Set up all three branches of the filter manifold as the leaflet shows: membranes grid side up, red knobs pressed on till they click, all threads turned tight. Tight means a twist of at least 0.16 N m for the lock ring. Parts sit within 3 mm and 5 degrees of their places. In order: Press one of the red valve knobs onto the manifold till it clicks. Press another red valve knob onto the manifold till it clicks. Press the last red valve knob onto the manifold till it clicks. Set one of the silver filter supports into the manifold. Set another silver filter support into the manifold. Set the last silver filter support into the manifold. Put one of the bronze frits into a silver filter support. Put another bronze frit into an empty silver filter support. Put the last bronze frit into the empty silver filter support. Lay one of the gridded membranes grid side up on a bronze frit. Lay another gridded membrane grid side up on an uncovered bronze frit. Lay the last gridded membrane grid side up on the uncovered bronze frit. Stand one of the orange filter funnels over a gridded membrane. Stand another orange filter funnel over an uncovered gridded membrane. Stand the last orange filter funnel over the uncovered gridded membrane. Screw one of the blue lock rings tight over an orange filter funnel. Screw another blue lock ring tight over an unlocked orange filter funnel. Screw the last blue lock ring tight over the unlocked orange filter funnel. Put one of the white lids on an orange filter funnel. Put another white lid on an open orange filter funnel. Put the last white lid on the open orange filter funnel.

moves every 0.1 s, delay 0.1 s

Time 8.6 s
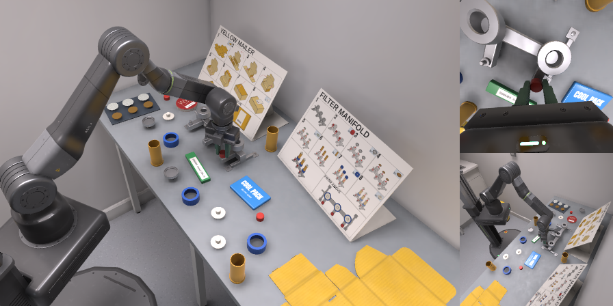C546 R496759502500600500591500459025e435637474

R499498499
R499497499
R499496499
hold
hold
R499499499
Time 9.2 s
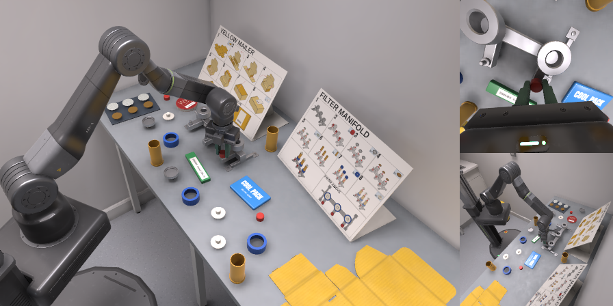C546 R496759502500600500591500459025e434637473

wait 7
R499499500500500500520
hold
hold
hold
hold
hold
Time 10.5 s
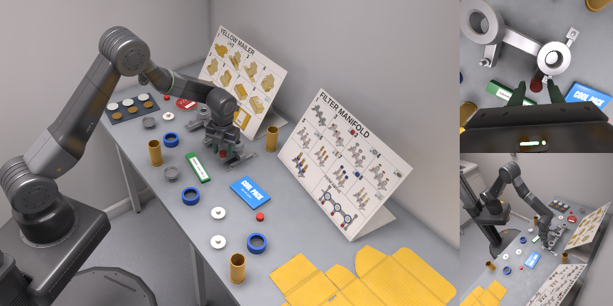C546 R496759502500600500591500459045e434637473

R499497499
R499489499
R500481496500499500500
R505480486500497500500
R512485474500494500500
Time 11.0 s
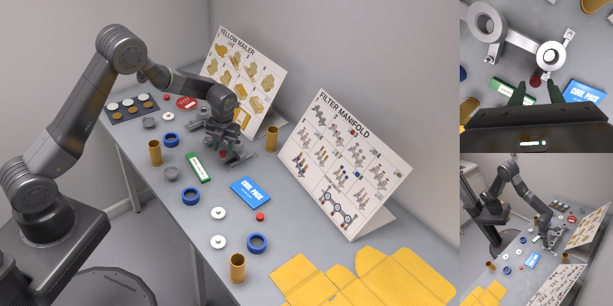C546 R497753500500600500592500461045e433633470

R517491463500492500500
R520496456500490500500
R522500454500488500500
R522503454500487499500
R522504454500487499500
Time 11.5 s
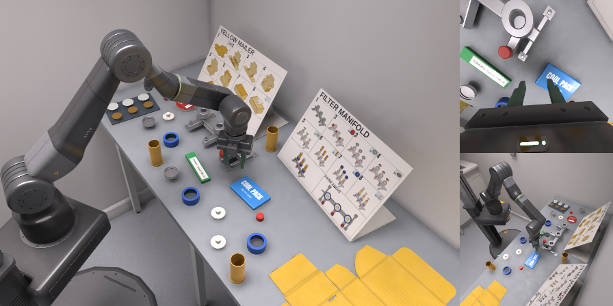C546 R507752479500600501597500478045e438632461

R522504454500487500500
R522505454499488500500
R522506455499488499500
R521509456500489499500
R519512458500491500500
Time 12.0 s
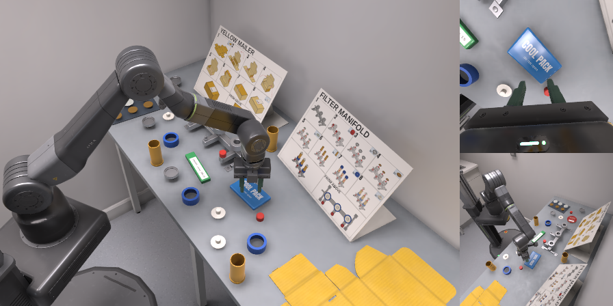C546 R520755455500600500600500502045e448636449

R515514467500493500500
R510515478500496500500
R504512489499498499500
R501508496
hold
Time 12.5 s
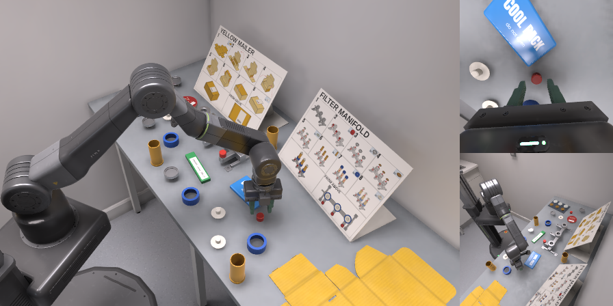C546 R526763442500600500599500511045e456644441

hold
hold
R499508499
R499517499
R499517499
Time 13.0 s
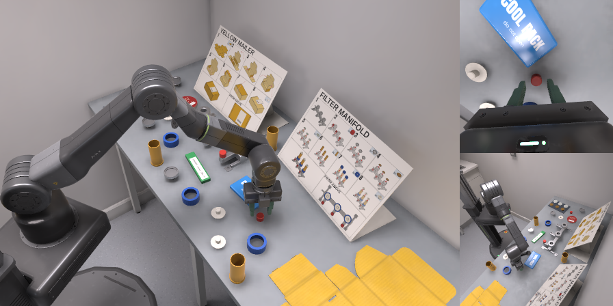C546 R527767441500600500599500511045e457646442

R499512500
R499505500
R499501500
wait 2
R499499499501500500460
R499499499501500500460
